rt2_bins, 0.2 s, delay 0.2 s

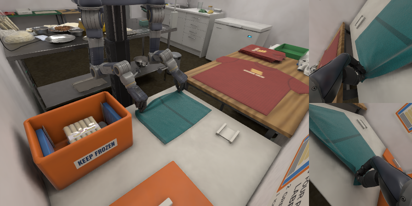R 476 -149 37, 4 -8 -100, 92 38 1, 0, tips 15 42 123, 25 45 124, 6 53 127, -10 43 56, -22 42 51. L 446 173 37, -4 22 -97, -97 -24 -1, 0, tips 13 -36 125, 24 -48 124, 6 -51 126, -10 -43 56, -22 -41 51. Base. Camera 1039 -481 597, -62 47 -62, 57 82 5

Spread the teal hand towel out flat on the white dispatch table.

0 125 128 126 128 128 128 255 128 128 128 128 128 128 128 128 128 128 128 128 128 128 128 126 128 126 128 128 128 255 128 128 128 128 128 128 128 128 128 128 128 128 128 128 128 128 128 128
